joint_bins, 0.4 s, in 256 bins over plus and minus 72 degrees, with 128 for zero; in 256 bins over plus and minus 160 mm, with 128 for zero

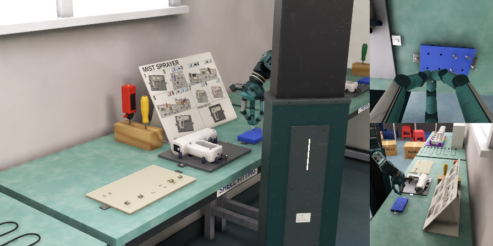R joints 0 -10 100 38 -103 74, 294 64 85, 0 0 -100, 34 -94 0, 0, tips 0 -7 152, 7 4 152, -7 4 152. Torso joints 820. Base. Camera -1553 505 674, 95 -9 -30, -10 -100 0

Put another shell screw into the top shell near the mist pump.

82 126 134 129 155 167 0 128 128 128 128 128 128 128 128 128 128 128 128 128
